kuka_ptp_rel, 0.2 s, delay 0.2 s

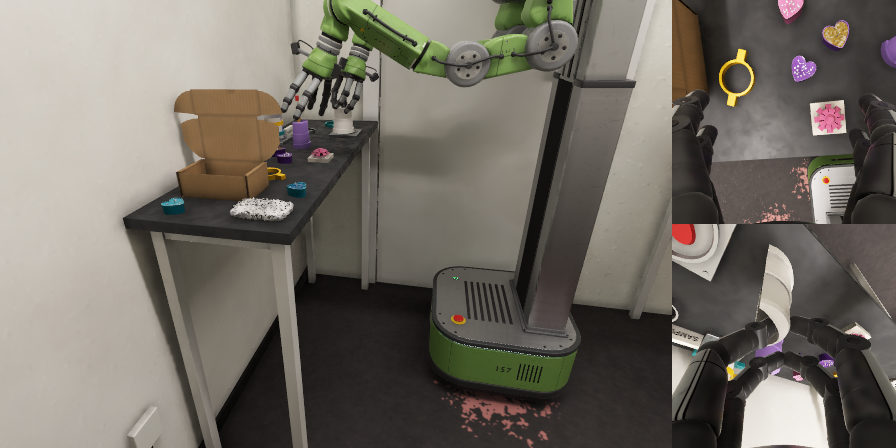R joints -17 -8 68 60 149 120 29, 564 -8 917, 31 26 -91, -64 77 0, 4, tips 18 -9 147, 18 10 147, -18 5 145, -18 -6 145. L joints 6 -12 79 54 140 118 -145, 599 252 950, 42 5 -91, -14 -98 -11, 126, tips 18 74 147, 18 -74 147, -18 -74 147, -18 74 147. Torso joints 664. Base. Camera 274 1233 1115, 22 -87 -43, -97 -24 -3

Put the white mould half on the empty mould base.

R: PTP_REL {A1 4.02, A2 -0.65, A3 0.27, A4 1.40, A5 -2.23, A6 0.83, A7 3.28}
R: GRIP(0.0)
